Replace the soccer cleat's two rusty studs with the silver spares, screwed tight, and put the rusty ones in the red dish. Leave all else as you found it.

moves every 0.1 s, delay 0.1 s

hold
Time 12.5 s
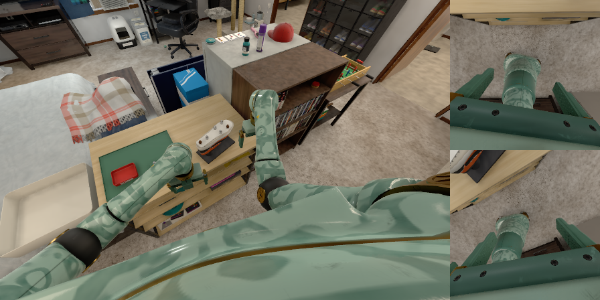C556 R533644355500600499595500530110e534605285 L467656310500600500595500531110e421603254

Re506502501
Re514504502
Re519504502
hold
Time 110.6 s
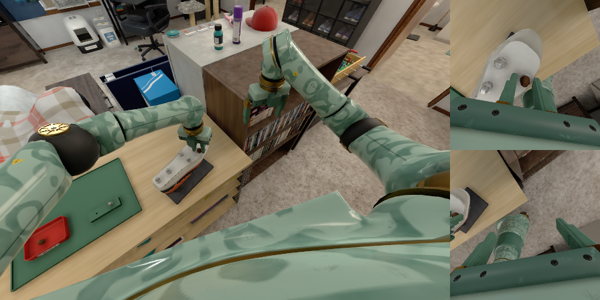C556 R534604352500600500595500530110e586579313 L474640343500600499595499468028e431560290

L499499499500556500500
L500500499500555500500
L500500500500555500500e501502499
L500500500500555500500
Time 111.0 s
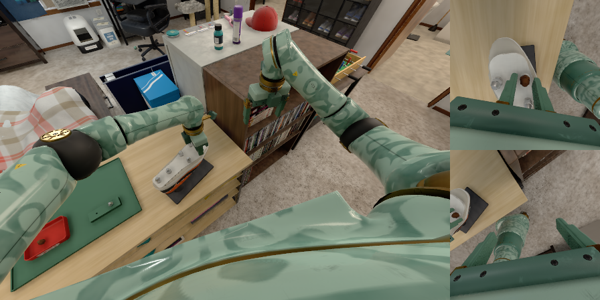C556 R534604352500600500595500530110e586579313 L474640342500600499542499409028e431563289

L500499500500555500500
L500499499500555500500
L500500499500555500500
L500500500500556500500e499502498
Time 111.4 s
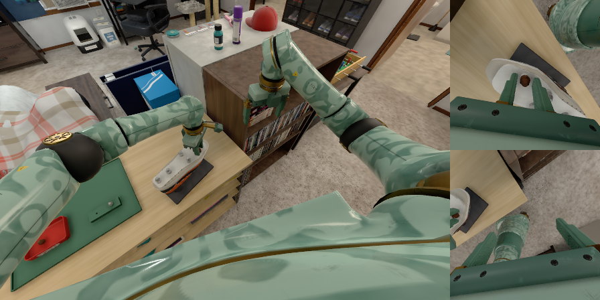C556 R534604352500600500595500530110e586579313 L474640342500600499463499407028e431565288

L500500500500555500500
L500499500500555500500
L500499499500556500500
L500500499500556500500
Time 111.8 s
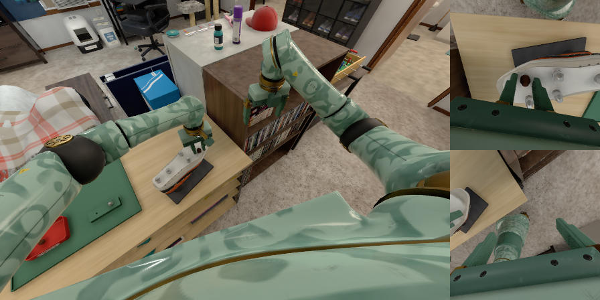C556 R534604352500600500595500530110e586579313 L474640343499600500408499462028e432566288

L500500500500555499500e499501499
L500500500500555499500
L500499500500555500500
L500499499500551500500
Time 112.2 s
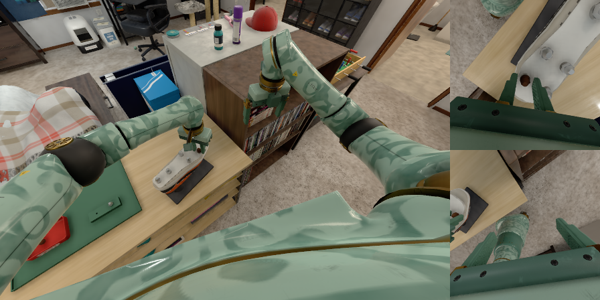C556 R534604352500600500595500530110e586579313 L474640343500600500409500541028e431567287

L500500500500533500500
L499500500500513500500
hold
L500499499500500500472
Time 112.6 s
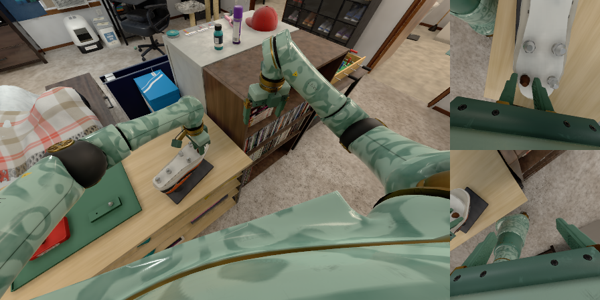C556 R534604352500600500595500530110e586579313 L474640343500600500432500573028e431568287

hold
hold
hold
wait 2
L500500500500476500500
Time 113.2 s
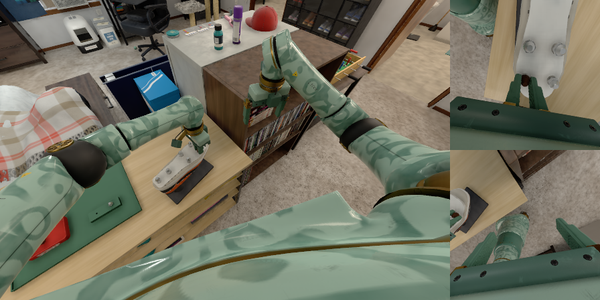C556 R534604352500600500595500530110e586579313 L474640343500600500432500573015e431568287

L500500500500453500500e499495501
L500500500501443500500
L500500500501443500500
L500500499500443500500
